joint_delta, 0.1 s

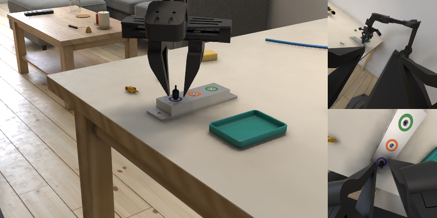R joints 38 37 73 0 70 169, 461 -156 37, 0 0 -100, 76 -65 0, 22. L joints 48 -23 152 142 38 46, 241 154 225, 33 -93 -12, -89 -35 29, 66. Camera 132 -674 275, 47 79 -40, 86 -51 0

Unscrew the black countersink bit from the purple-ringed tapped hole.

R501500500500500500478
